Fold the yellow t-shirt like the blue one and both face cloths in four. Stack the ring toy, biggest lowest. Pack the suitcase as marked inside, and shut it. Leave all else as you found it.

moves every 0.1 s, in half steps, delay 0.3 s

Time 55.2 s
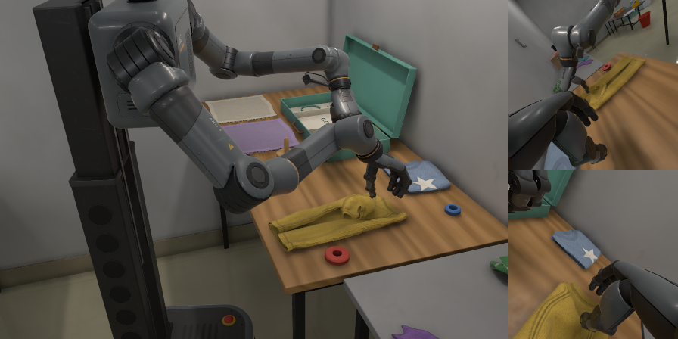C529 R575664514497600499594503534040t517520623i526577625m506578624r485578621e490611442 L557647565501600500476500597044t517483623i526423625m506423625r485423621e472605622

R499524498
R500522500
R500520500
R500516500
R500510500
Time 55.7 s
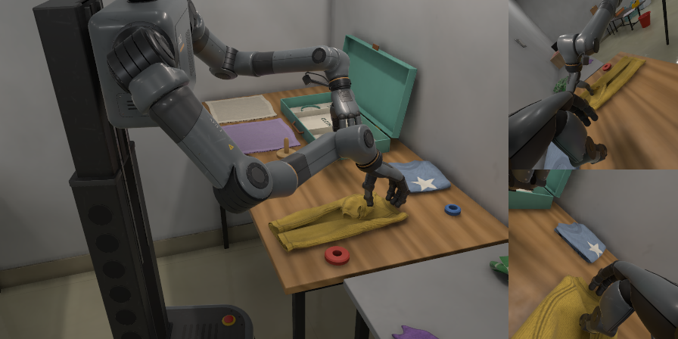C529 R575671514495600498594505534044t517516623i526577625m506577624r485578621e489613444 L557647565501600500476500597044t517483623i526423625m506423625r485423621e472605622

hold
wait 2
R499502498
R499504498
R500504500
Rt499499501
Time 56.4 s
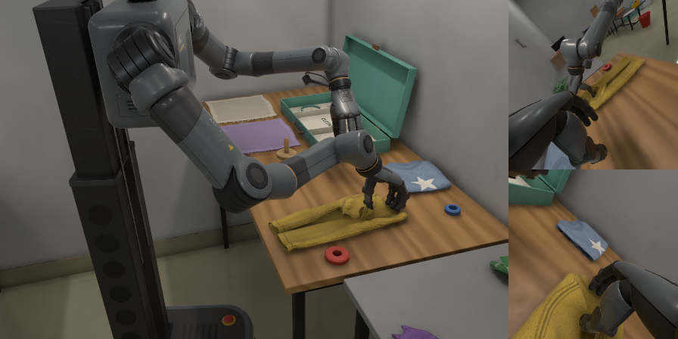C529 R575674514496600498594505534044t517516623i526577625m506577624r485578621e489613445 L557647565501600500476500597044t517483623i526423625m506423625r485423621e472605622

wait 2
R497502499t500505500i500495500m500495500r500495500
R495504497t500506500
R494504496i499495500m500495500r500495500
R494502496t501506500i499495500m500495500r500495500
R495504497t500505500i499495500m500495500r500495500
